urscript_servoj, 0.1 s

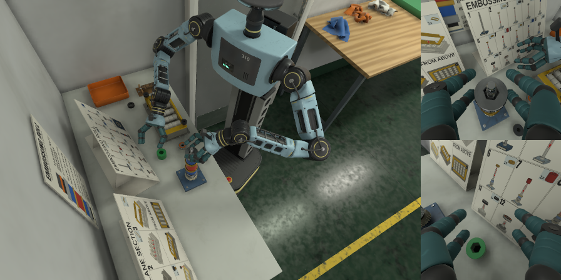R joints 11 48 -41 117 17 -38 122, 517 -138 886, 74 38 -56, 46 -89 0, 70, tips 19 -43 131, 19 43 131, -19 43 131, -19 -43 131. L joints 29 52 -41 129 48 -53 104, 482 71 1008, 56 -59 -58, -73 -69 0, 43, tips 19 30 131, 19 -30 131, -19 -31 131, -19 31 131. Torso joints 731. Base. Camera 872 422 1893, -46 -31 -83, -64 76 7
servoj([0.1943, 0.8422, -0.7107, 2.0418, 0.2910, -0.6717, 2.1294]) # right
rq_move(96) # right
set_thumb([0.019, -0.043, 0.131]) # right
set_index([0.019, 0.043, 0.131]) # right
set_middle([-0.019, 0.043, 0.131]) # right
set_ring([-0.019, -0.043, 0.131]) # right
servoj([0.5066, 0.8989, -0.7240, 2.2582, 0.8438, -0.9205, 1.8146]) # left
rq_move(157) # left
set_thumb([0.019, 0.030, 0.131]) # left
set_index([0.019, -0.030, 0.131]) # left
set_middle([-0.019, -0.031, 0.131]) # left
set_ring([-0.019, 0.031, 0.131]) # left
set_torso([0.731])
set_base([0.000, 0.000, 0.0000])

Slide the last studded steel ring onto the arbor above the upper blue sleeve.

servoj([0.1946, 0.8416, -0.7110, 2.0408, 0.2909, -0.6714, 2.1292]) # right
rq_move(95) # right
set_thumb([0.019, -0.044, 0.131]) # right
set_middle([-0.019, 0.042, 0.131]) # right
servoj([0.4857, 0.8973, -0.7337, 2.2436, 0.8253, -0.8966, 1.8048]) # left
set_middle([-0.019, -0.010, 0.126]) # left
set_ring([-0.019, 0.010, 0.126]) # left
set_base([0.000, 0.000, 0.0002])
